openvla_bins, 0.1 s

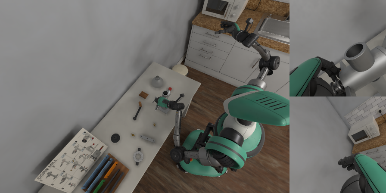R 499 -457 953, -78 -27 56, 54 -74 40, 96, tips 15 -12 123, 21 106 124, 4 106 125, -13 107 122, -28 104 102. L 129 57 1182, -17 32 93, 80 60 -6, 32, tips 16 -24 124, 24 -71 126, 7 -71 125, -10 -43 56, -22 -42 51. Base. Camera 1257, -9 -51 -86

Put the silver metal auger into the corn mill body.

128 128 128 128 128 128 255 128 128 128 128 128 128 128 128 128 128 128 128 128 128 128 128 128 128 128 128 128 90 128 128 128 128 127 128 128 127 128 128 128 128 128 128 128 128 128 128
